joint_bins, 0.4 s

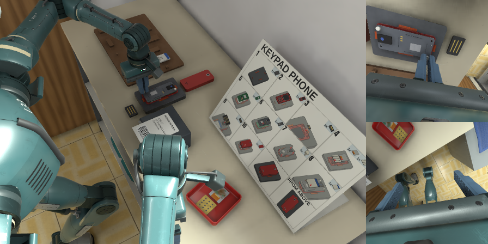R joints 95 45 -64 114 -74 115 -106, 374 -182 220, 0 0 -100, 0 -100 0, 110. L joints 87 72 -89 120 88 -89 -25, 380 309 48, 0 0 -100, -96 -29 0, 5. Torso joints 253. Base. Camera 348 -430 841, 13 58 -80, 98 -21 0

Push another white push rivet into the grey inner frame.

128 128 128 128 128 128 128 255 126 128 127 128 126 130 128 1 128 128 128 128
